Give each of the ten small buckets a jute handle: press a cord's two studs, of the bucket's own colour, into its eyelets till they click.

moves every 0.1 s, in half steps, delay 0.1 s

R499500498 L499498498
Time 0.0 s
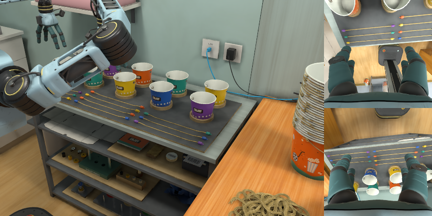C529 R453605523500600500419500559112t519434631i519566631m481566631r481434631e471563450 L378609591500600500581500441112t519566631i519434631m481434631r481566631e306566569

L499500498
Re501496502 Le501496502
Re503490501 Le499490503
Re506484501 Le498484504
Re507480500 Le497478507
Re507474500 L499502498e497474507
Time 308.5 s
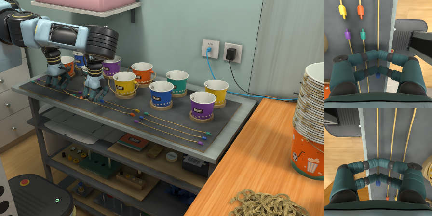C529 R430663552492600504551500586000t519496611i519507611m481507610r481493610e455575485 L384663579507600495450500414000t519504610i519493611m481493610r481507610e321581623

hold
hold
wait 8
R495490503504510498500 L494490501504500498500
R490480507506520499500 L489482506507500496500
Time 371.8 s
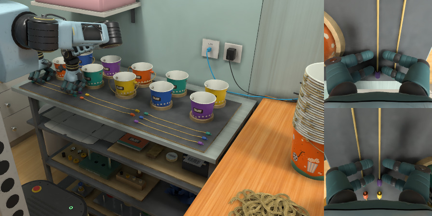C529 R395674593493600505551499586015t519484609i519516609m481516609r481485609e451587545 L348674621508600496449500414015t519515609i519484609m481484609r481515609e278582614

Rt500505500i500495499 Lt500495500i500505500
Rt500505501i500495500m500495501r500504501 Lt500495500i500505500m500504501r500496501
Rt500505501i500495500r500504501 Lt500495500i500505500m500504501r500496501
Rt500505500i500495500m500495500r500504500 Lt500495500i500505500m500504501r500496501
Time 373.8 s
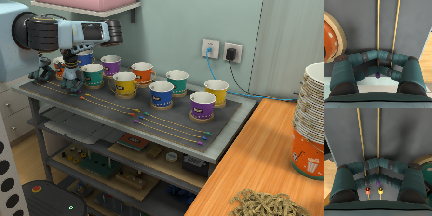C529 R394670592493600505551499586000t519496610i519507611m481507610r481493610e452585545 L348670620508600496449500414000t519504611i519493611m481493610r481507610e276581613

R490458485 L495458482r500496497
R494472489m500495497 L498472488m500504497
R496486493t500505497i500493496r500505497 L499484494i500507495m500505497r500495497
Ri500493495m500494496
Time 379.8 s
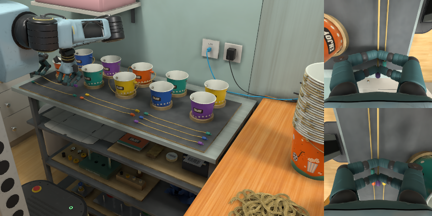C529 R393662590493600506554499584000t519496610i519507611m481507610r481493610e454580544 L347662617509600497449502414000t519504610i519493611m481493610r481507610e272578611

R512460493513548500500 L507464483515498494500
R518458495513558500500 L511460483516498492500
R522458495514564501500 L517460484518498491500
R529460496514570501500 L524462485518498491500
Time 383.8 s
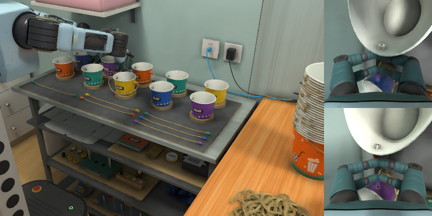C529 R458656634531585544462553424000t519496610i519507611m481507610r481493610e457592537 L418654657525583550462556426000t519504610i519493611m481493610r481507610e333585615

Li500508495
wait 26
R500500500
hold
R498500501
R494500501
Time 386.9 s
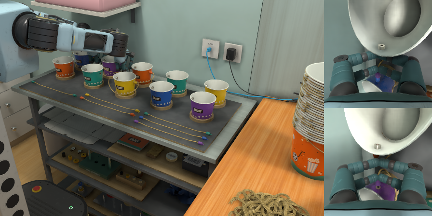C529 R458656635531585544462553424000t519496610i519507611m481507610r481493610e457592537 L418654657525583550462556426000t519504610i519493611m481493610r481507610e333585615

R492498502
R492498502
R492498502
L501498497
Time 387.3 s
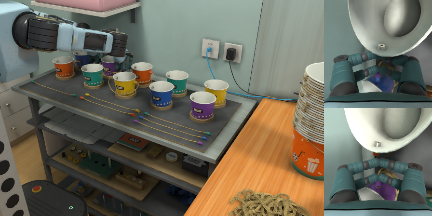C529 R457656635531585544462553424000t519496610i519507611m481507610r481493610e456592538 L418654657525583550462556426000t519504610i519493611m481493610r481507610e333585615

hold
L502498495
hold
hold
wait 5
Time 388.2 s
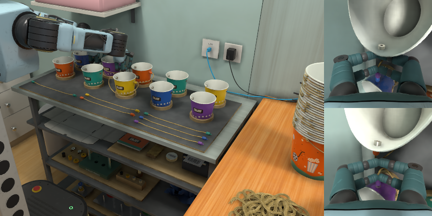C529 R457656635531585544462553424000t519496610i519507611m481507610r481493610e456592538 L418654657525583550462556426000t519504610i519493611m481493610r481507610e333585615

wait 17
R496498500500502500500
hold
hold
hold
hold
hold
hold
hold
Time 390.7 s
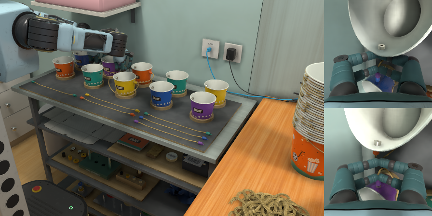C529 R456656635531585543462553424000t519496610i519507611m481507610r481493610e456592538 L418654657525583550462556426000t519504610i519493611m481493610r481507610e333585615

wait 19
R495498498
R495498498500502500500t500507495i500489492m500491494r500509494
R492498498500504500500t500510492i500485488m500487490r500513490
Rt500511491i500484486m500486488r500514488
Ri500484486m500486488r500514488
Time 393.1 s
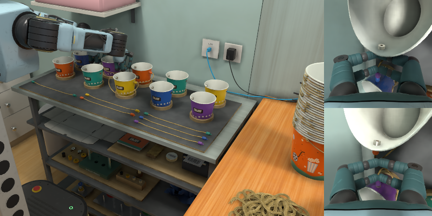C529 R456656635532585543461553425000t519497610i519506611m481506609r481494609e456592538 L418654657525583550462556426000t519504610i519493611m481493610r481507610e333585615

R495498498500502500500
hold
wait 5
R494500501
R492500502 L504498495
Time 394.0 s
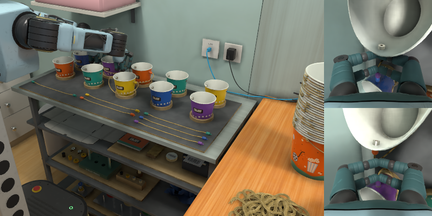C529 R456656635532585543460553425000t519497610i519506611m481506609r481495609e456592538 L418654657525583550462556426000t519504610i519493611m481493610r481507610e333585615

R490500503 L506500494
R486498503 L507500492
R482498505 L510500490
R480498506 L514500488
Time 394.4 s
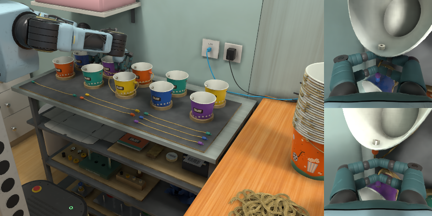C529 R456656635532585542460553425000t519497610i519506611m481506609r481495609e455593539 L418654657525583550462556426000t519504610i519493611m481493610r481507610e333585615

R480498509 L516500487
R480500509 L516502487
L516504487
hold
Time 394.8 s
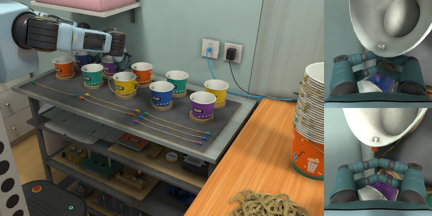C529 R455656636532585542460553425000t519497610i519506611m481506609r481495609e455593539 L419654657525583550462556426000t519503609i519493611m481493610r481507610e334585614

L513504486500500500500
hold
hold
hold
L514502488
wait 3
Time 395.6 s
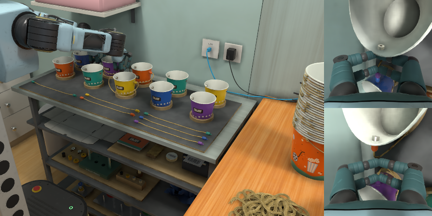C529 R455656636532585542460553425000t519497610i519506611m481506609r481495609e455593539 L419654657525583550462556426000t519503609i519493611m481493610r481507610e334585614

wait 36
R490498503t500509492i500485488m500488490r500512490 L510502490
R496498500t500508493i500487489m500489491r500511491 L506502494
R499498498t500503495i500492492m500494494r500506494 L499500498500500500500
R501498497t500494498i500502497m500503498r500496498 L494496501498498496500
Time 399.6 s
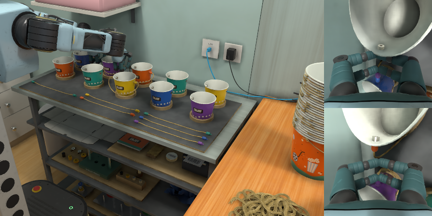C529 R455656636532585543460553425000t519497610i519507611m481506609r481494609e455593539 L419654657526583550462556426000t519503609i519493611m481493610r481507610e334585615

Rt500488500i500510499m500510500r500489500 L488486507497494490500
Rt500489500i500510500m500511500r500489500 L482476509493490483500
Rr500491501 L482470509490482476500i500508495m500505497r500495497
R498498496500502500500t500497500i500504500m500504500r500496500 L484468508488474473500r500495496
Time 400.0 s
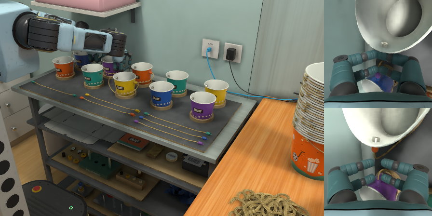C529 R455656636532585543460553425015t519484609i519515609m481516609r481484609e455593539 L417651658530583548470556423000t519503610i519493611m481493610r481507610e329584617

R496500497501502502500r500499500 L488472507483462468500m500505496
R496502500503502505500 L493476504481450465500i500508494
R492502502504500512500 L494480501476436459500
R488502504506500515500 L491482500473424453500
